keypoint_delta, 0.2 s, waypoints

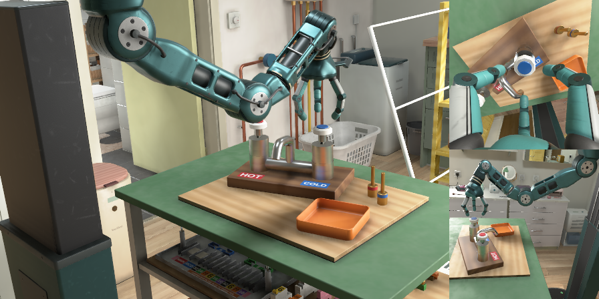R 222 402 1442, 0 100 0, -10 0 -99, 74, tips 0 -46 152, 39 23 152, -39 23 152. Base. Camera 631, -2 32 95, 100 6 0

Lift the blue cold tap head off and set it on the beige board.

R501504500500499496499499505t500502500i498499500m502499500 B500500500
